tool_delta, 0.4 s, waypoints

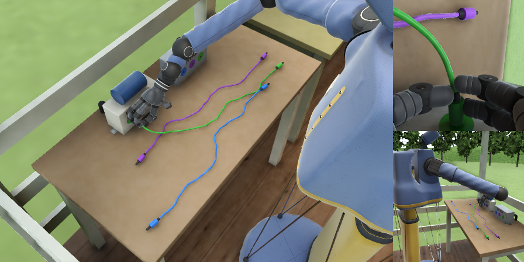R -246 1215 923, -54 62 -56, -45 -78 -43, 3, tips 0 -16 159, 15 4 160, -15 15 161. Base. Camera 1274, 0 81 59, 100 0 0

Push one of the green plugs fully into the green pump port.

R490501501499500499497t500517490i500488492m500485492 B500500500
